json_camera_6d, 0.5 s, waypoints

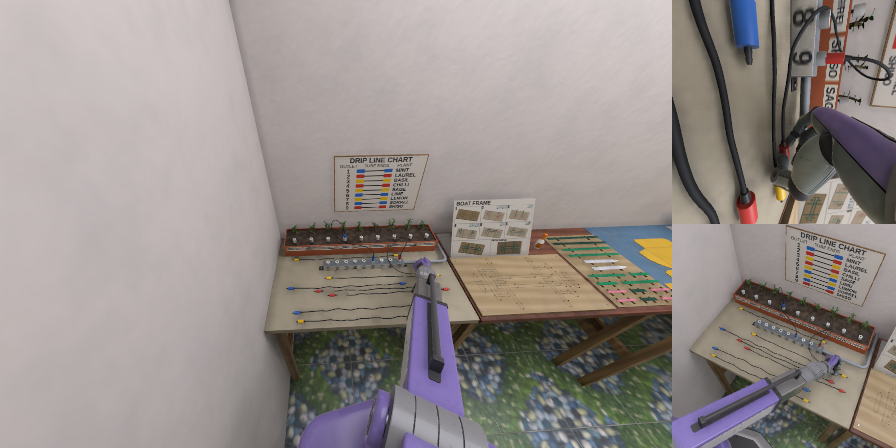R 446 239 1099, 68 40 61, -34 -56 75, 0, tips 17 36 105, 18 63 104, 7 37 87, -9 31 78, -18 32 70. Base. Camera 893, 0 -76 -64
{"arm": {"position": [0.446, 0.239, 1.099], "rotation": [-0.648, 0.721, 0.246, -0.341, -0.564, 0.752], "gripper": 0.000, "thumb": [0.017, 0.036, 0.105], "index": [0.018, 0.063, 0.104], "middle": [0.007, 0.037, 0.087], "ring": [-0.009, 0.031, 0.078], "little": [-0.018, 0.032, 0.070]}, "base": [0.000, 0.000, 0.000]}

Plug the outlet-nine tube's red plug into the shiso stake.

{"arm": {"position": [0.448, 0.244, 1.101], "rotation": [-0.646, 0.725, 0.240, -0.342, -0.556, 0.757], "gripper": 0.000, "thumb": [0.020, 0.057, 0.088], "index": [0.023, 0.041, 0.088], "middle": [0.007, 0.035, 0.083], "ring": [-0.009, 0.030, 0.074], "little": [-0.016, 0.031, 0.066]}, "base": [0.000, 0.000, 0.000]}
